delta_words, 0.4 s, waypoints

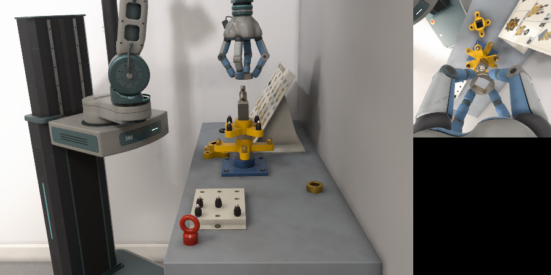R 101 178 1244, 0 100 0, 95 0 -31, 48, tips 0 -32 157, 33 0 158, 0 35 157, -34 0 157. Base. Camera 482, -1 29 96, 100 4 0

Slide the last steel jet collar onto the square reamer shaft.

R left 2 down 72 away 3 tipaway 0 close 15t500515494i477502490m499476490r523502490 B500500500
